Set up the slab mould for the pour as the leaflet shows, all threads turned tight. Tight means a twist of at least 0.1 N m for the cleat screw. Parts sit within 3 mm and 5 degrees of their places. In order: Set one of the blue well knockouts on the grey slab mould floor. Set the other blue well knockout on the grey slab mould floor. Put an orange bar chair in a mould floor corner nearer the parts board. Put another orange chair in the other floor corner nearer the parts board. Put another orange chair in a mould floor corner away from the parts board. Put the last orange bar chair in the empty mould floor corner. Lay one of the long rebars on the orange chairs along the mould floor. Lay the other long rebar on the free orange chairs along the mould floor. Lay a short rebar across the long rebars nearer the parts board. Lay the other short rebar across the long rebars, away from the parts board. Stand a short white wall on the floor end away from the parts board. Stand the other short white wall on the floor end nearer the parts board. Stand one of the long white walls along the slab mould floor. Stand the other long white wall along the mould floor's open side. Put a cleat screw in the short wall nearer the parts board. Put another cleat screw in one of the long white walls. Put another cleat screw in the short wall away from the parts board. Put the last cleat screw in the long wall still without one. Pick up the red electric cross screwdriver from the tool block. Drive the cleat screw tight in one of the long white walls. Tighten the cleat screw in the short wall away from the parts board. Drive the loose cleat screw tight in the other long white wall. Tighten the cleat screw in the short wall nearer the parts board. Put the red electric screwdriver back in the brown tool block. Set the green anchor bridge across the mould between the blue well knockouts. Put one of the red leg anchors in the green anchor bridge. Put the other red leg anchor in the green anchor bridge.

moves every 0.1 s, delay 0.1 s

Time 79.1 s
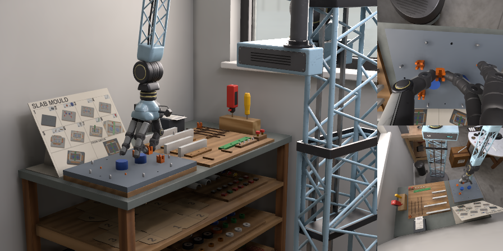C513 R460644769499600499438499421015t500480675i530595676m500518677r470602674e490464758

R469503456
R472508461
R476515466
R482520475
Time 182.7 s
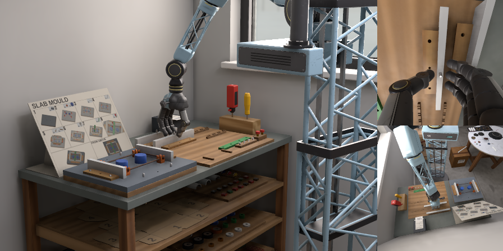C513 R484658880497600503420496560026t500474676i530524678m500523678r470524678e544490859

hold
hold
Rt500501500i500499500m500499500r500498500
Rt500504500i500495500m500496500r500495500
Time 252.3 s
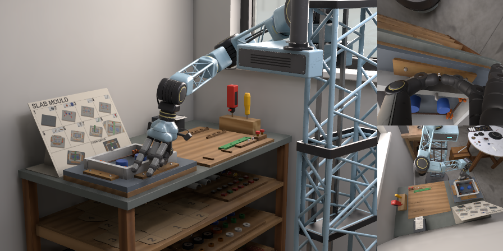C513 R473659755481598499459491409003t500485658i530618663m500511660r470615665e543566854

Rm500499500r500502498
Rt500499500i500501500m500499500r500501500
Ri500501500m500501500
Rr500502499
Rt500498500m500502500r500500501
Rt500497500i500501500m500504500r500502498
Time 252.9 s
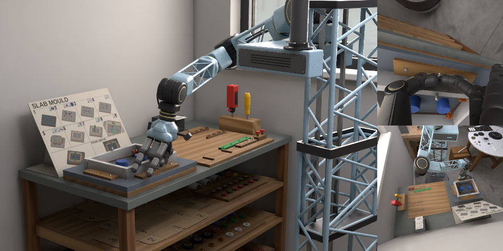C513 R473659755481598499459491409005t500484658i530619662m500512660r470616665e543566854

Rt500497500i500503497m500505500r500506495
Ri500505496r500509493
Ri500505496r500507494
Rr500504496
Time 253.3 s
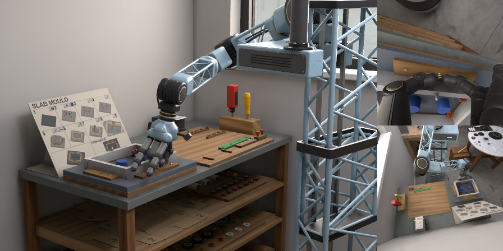C513 R473659755481598499459491409012t500481658i530622659m500517660r470622660e543566854

Ri500501499
Rr500505496
Ri500502498r500503497
Rr500503497
Rr500505496
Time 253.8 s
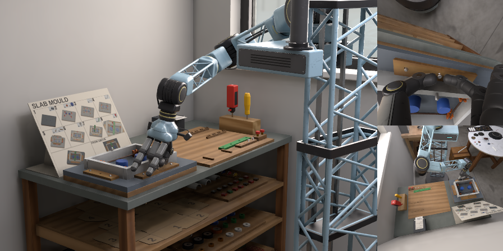C513 R473659755481598499459491409013t500481657i530622659m500517661r470621660e543566854

R501492500500501500500r500505496e502500501
R502480502e502493504
R508474510500504500500t500498500m500502499e510489510
R517480524500509500500e524490516
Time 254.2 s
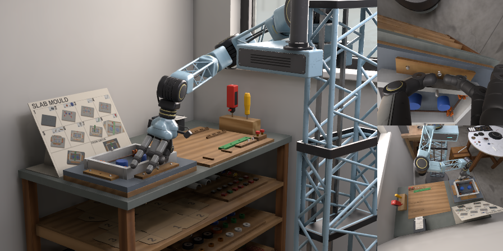C513 R473655755481598499459491409013t500481658i530622659m500517661r470623658e544566854

R526488536500513499500m500501500e539494521
R532495543500515499500e547497521
R534499544501516499500e551498521
R534501545501517498500e553497519
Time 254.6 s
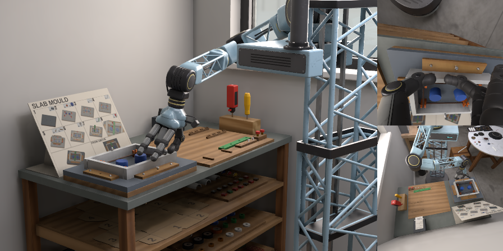C513 R483649768482598502445491417016t500479658i530623659m500519660r470624657e558563862

R534500545500517498500e554495516
R534500546500517498500e555493514
R535501545501517498500e555493512
R534500545501517498500e555492509
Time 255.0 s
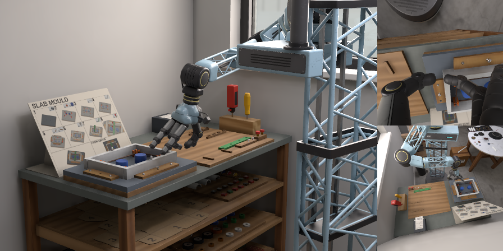C513 R497649786484599506426492433016t500479658i530623659m500518660r470624657e582561869

R534500545501516499500e556492506
R534500546501516499500e557490504
R534500546501517498500e554490501
R533500545501517498500e553489499
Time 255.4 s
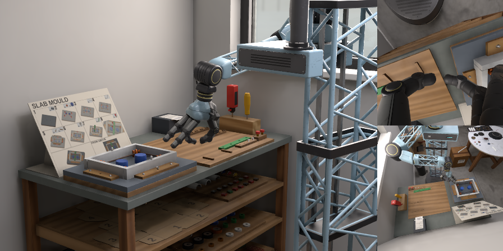C513 R511650805488599510412494452016t500479658i530623659m500518660r470624657e606558872

R533500545501517498500e551489497
R534500545500516499500e550489493
R534500545500516499500e550488492
R534500545501517498500e547489491
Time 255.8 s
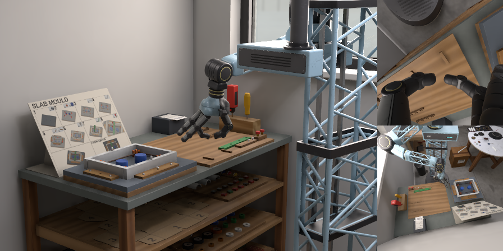C513 R524649823492599513403496474016t500479658i530623659m500518660r470624657e628553870

R534500546501517498500e543490489
R534500545501517498500e541488489
R534500545501516499500e539490487
R534499545500516499500e537490486
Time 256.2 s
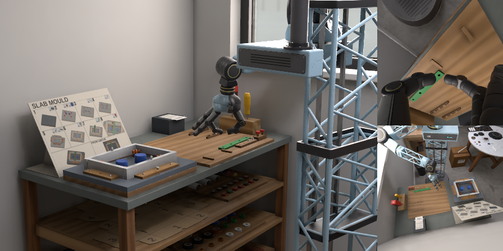C513 R538650842498599514400498498016t500479658i530623659m500518660r470624657e646549866

R534500545500517499500e533491486
R534499546501517499500e529490487
R533502544501516498500e525494488
R531505541501514499500e521498488
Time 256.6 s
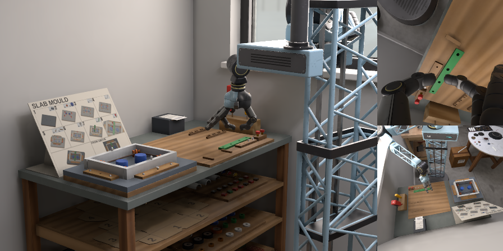C513 R554649863503599515403499525016t500479658i530623659m500518660r470624657e663544859

R525511533500510499500e515501491
R518516524501505499500e508505494
R511515514501502499500
R505508506
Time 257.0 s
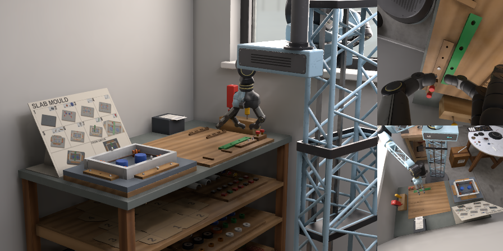C513 R563654875506599514407500536016t500479658i530623659m500518660r470624657e667545856

hold
hold
hold
hold
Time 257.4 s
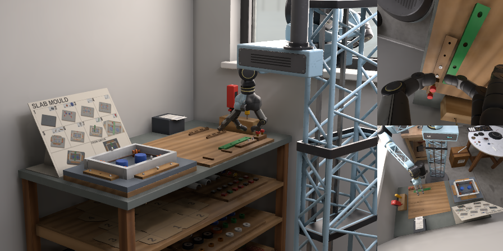C513 R564656876506599515407500537016t500479658i530623659m500518660r470624657e668546856

R499511500
R498522501500499500500e496515499
R498526501
R499521501
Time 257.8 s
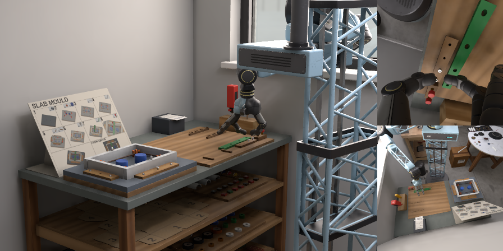C513 R563661877506599515407501536016t500479658i530623659m500518660r470624657e667548856

R500512500
hold
R500501500
R500500500t500502500i500502498m500498500
Rt500505500m500495500
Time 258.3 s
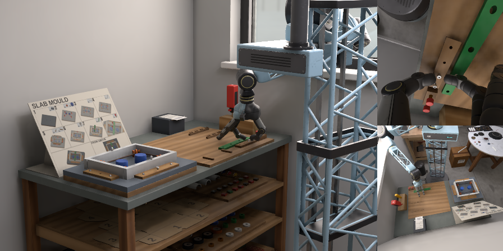C513 R563666877506599515407500536016t500479658i530623659m500518660r470624657e665551856

Rm500495500
Rt500504500m500495500
Rt500504500m500495500
Rm500495500
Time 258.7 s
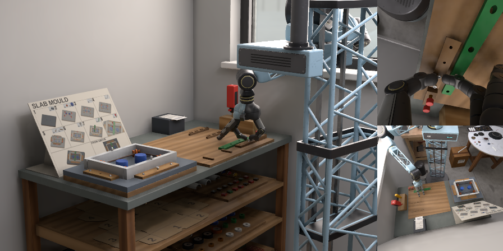C513 R563666877506599515407500536006t500484658i530622660m500513660r470624657e665551856

Rt500504500m500495500
Rt500500499i500502498m500498498r500499500
R500499500i500500499r500498502
R500492500i500499500r500495504e503497499
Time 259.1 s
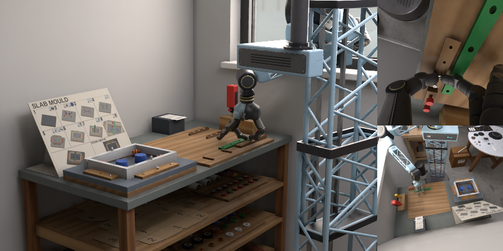C513 R563666877506599515407500536003t500484658i530621660m500511660r470623658e665551856

R500483500t500501499m500498499r500494505e505493499
R500478500i500502498m500498500r500496503
R500480500r500496503
R500488500
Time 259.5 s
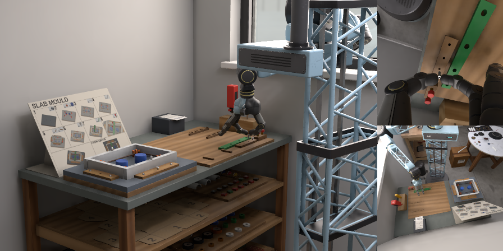C513 R563659877506599515407500536003t500484658i530615665m500510660r470618662e667549855

hold
hold
hold
R499486499e503493500
R497472497e504486501
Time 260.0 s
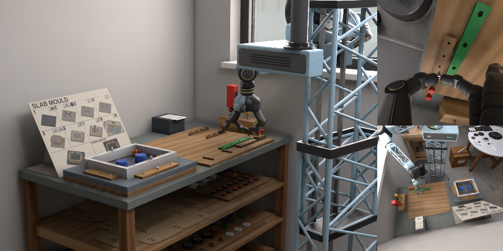C513 R563657877506599515407500536003t500484658i530615665m500510660r470616664e667546856

R491462492500500501500e499481504
R483463484e494484507
R473471475e482492512
R465483466e471503516
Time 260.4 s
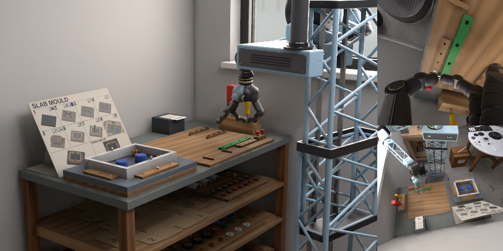C513 R560644873505599515407499536003t500484658i530615665m500510660r470616664e667540857

R459493462500501500500e463512518
R458498461500501501500e459516517
R459500461e457517516
R459501460499500501500e455519514
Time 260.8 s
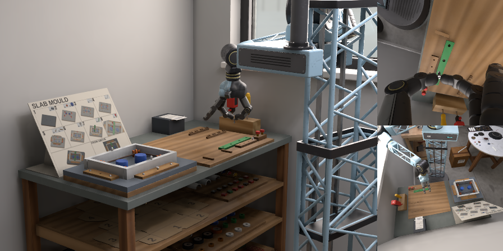C513 R545639859505599515407499537003t500484658i530615665m500510660r470616664e653543864

R458501461e452519513
R459500461e450519511
R459500461500500501500e448518509
R459500461e447517507
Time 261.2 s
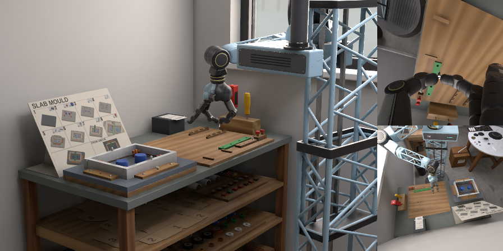C513 R528639843504599515407499537003t500484658i530615665m500510660r470616664e634551870

R461500462500501501500e446514505
R462500463e442496508
R461500463e440491507
R460500463500500501500e441500501
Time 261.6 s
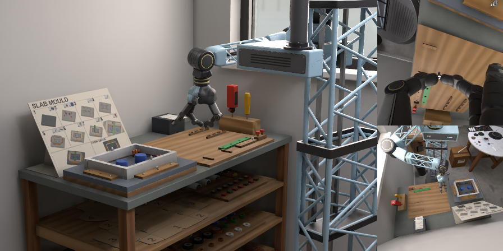C513 R512639828504599515408498538003t500484658i530615665m500510660r470616664e611555873

R459500461499500502500e444512494
R460500461e444514490
R460500461e444513488
R459500461500501501500e444512485
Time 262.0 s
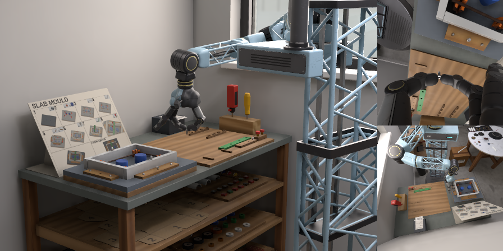C513 R496639812503599515408497538003t500484658i530615665m500510660r470616664e586557871

R460500460e445512482
R460499461e446510480
R460500461500500502500e448509478
R460500461e450507477
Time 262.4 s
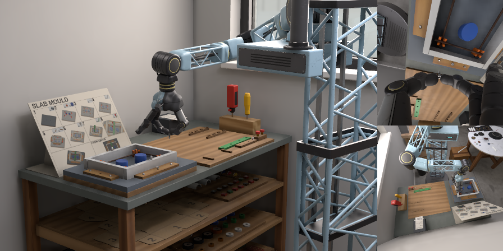C513 R479639796502599515408496539003t500484658i530615665m500510660r470616664e563561864

R460500461e451506474
R460499462e452505472
R460500461500500502500e454504470
R460500461e456503469
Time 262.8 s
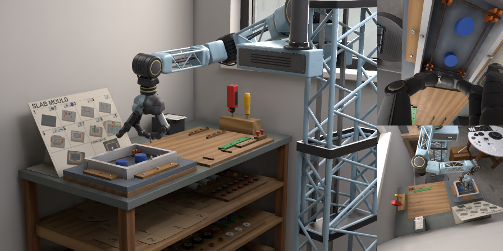C513 R460639778501599516408495539003t500484658i530615665m500510660r470616664e537564851

R460500461e457501467
R460500461499501501500e459500466
R460500461e460499464
R460499462500500502500e462499463
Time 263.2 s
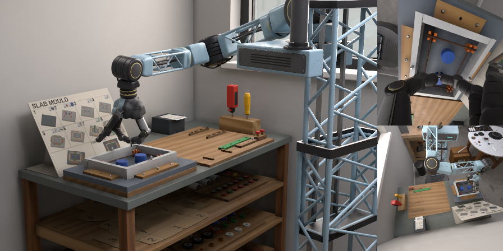C513 R446639764501599515408495540003t500484658i530615665m500510660r470616664e523564840

R461502463500500502500e465499462
R462507464e469500462
R470516471500500502500e477505466
R479526480e484504475
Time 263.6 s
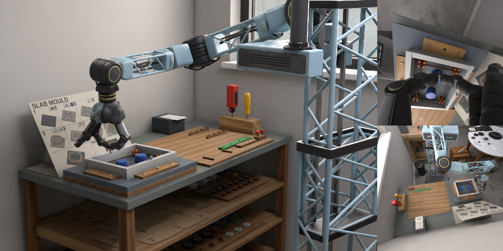C513 R429640749500599515409494540003t500484658i530615665m500510660r470616664e508564824

R489529490e489496487
R495528497e494496494
R498518500
R500508501
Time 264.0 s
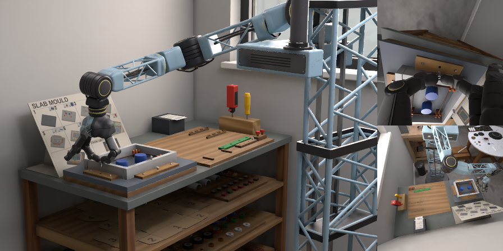C513 R423651743499599516409493540003t500484658i530615665m500510660r470616664e502564816

R501501501
hold
hold
hold
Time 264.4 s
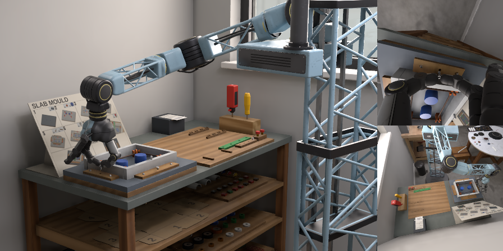C513 R423654743498599515409492540003t500484658i530615665m500510660r470616664e502564816

R500501501
R499502501
R499504501
R499504501
R499503501
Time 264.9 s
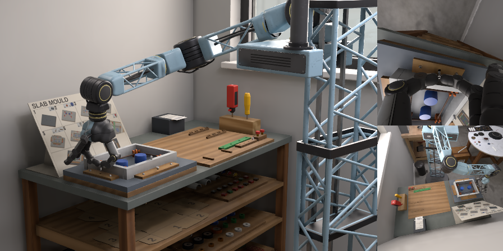C513 R423654743499599515409492540003t500484658i530615665m500510660r470616664e502565816

hold
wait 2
R500500500
R500501499
hold
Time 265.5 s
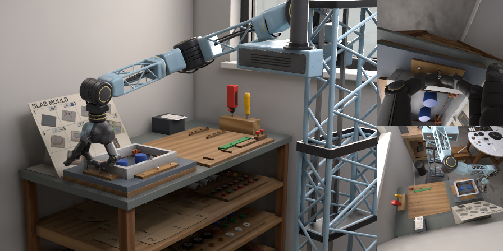C513 R423655743498599515409492540003t500484658i530615665m500510660r470616664e502565816

R500501500
R500501501
R501502502
hold
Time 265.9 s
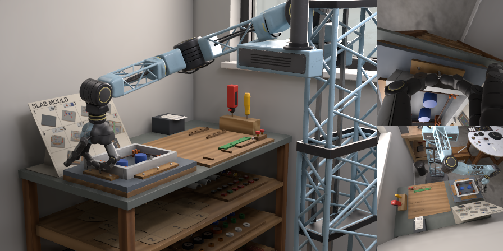C513 R423656743498599515409492540003t500484658i530615665m500510660r470616664e502565815

R501501501
R500501501
R500502501
R500503500
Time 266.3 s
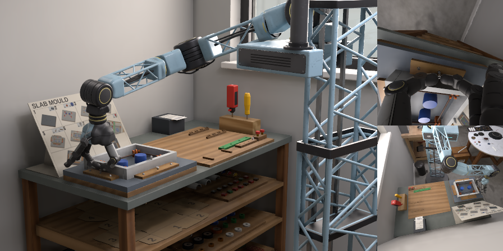C513 R423657744498599515409492540003t500484658i530615665m500510660r470616664e503565816

R500504499
R500504499
R500503500e498497499
R501502500e498495500
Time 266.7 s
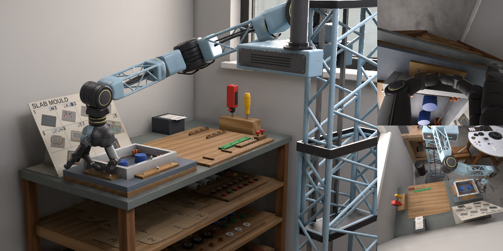C513 R423658743499599515409492540003t500484658i530615665m500510660r470616664e502566815

Ri500504497
hold
Rt500501500m500497498
hold
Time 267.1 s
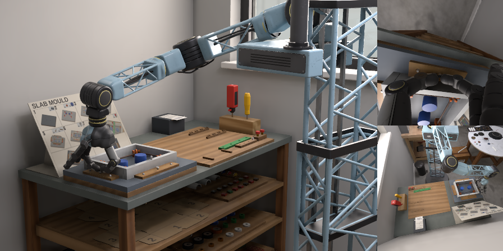C513 R423659744498599516409492540003t500485657i530619662m500511661r470616664e502564815

Rt500499500i500502498m500499499r500502499
Rt500498500i500504496m500503499r500506496
Rt500496500i500505496m500506499r500508494
Ri500505496
Ri500505496
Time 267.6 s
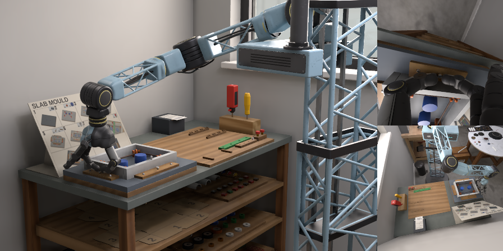C513 R423659743499599515409492540009t500483658i530619662m500515660r470622660e502565815

Ri500505496r500502498
hold
hold
R501486501
